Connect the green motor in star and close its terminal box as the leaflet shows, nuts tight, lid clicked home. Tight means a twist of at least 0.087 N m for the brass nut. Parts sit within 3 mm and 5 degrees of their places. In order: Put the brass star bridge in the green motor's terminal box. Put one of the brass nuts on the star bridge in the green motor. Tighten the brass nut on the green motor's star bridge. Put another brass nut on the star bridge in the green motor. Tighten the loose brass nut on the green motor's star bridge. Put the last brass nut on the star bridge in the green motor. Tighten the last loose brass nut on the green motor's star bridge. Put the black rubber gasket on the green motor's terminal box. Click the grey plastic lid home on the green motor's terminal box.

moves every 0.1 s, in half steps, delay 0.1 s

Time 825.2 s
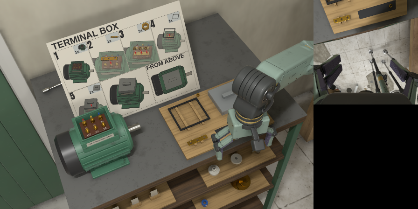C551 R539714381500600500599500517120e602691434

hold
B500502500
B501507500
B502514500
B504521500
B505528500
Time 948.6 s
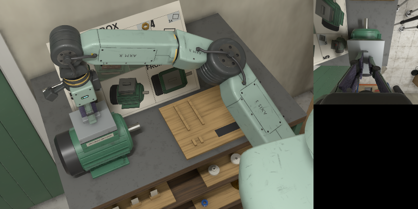C551 R441697401499600500540500408013e525666412

R498492501
hold
R498490501
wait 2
R498494501500500500537
R498496501
hold
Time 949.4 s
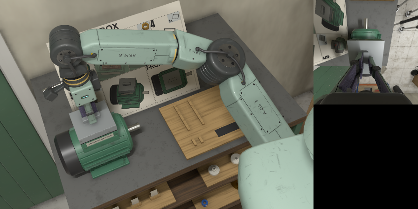C551 R441696401500600500540500408017e525665412

hold
R500494500501500502500
R502482499502500503500
R503466498503500508500
R509454496504500509500e516488501
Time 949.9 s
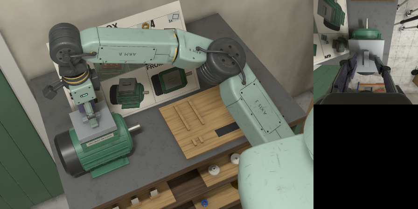C551 R441694401498600501540502408050e526664411

R526448489506500515500e537490516
R544450482509500520500e556496529
R556454479511500524500e564502533
R555462477509500520500e563500527
R550472480507500517500
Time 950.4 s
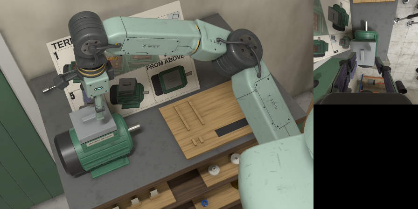C551 R450681397480598509539516409050e540662417

R539478483505500514500
R526486489503500508500
R515492494501500504500
hold
R502500499
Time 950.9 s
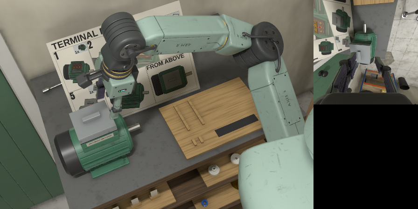C551 R458676394471595512537523410050e548661419

hold
hold
hold
hold
hold
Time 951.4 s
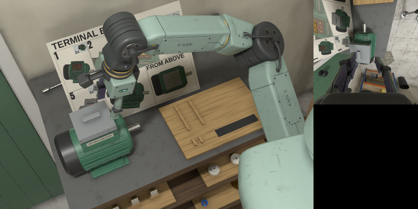C551 R458677394471595512537523410050e548661419

hold
hold
hold
hold
hold
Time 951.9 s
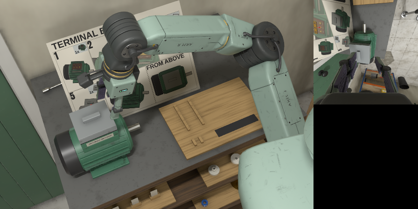C551 R458677394471595512537523410050e548661419

done
